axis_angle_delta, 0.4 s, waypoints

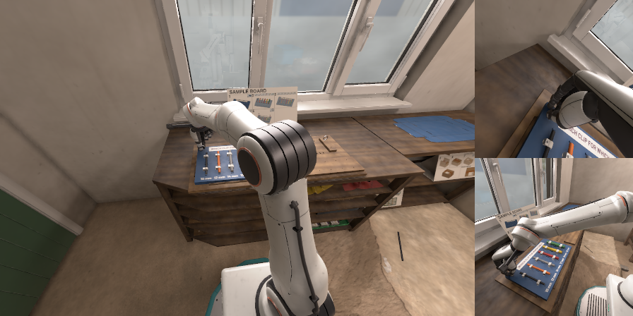R 706 259 58, -1 0 -100, 100 10 -1, 0, tips 22 60 176, 30 84 178, 6 76 175, -14 57 94, -31 56 84. Base. Head -7 42. Camera 25 147 577, 74 -9 -67, -12 -99 0

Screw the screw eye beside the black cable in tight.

position: 0.2 -0.1 0.1; rotation: -0.06 -0.02 -1.00 10.7; thumb: 0.1 0.5 -0.3; index: 0.1 0.0 0.0; middle: 0.1 -0.8 -0.4; ring: 0.0 0.0 0.0; little: 0.0 0.0 0.0
base: 0.0 0.0 0.0
head: 0.0 -0.9
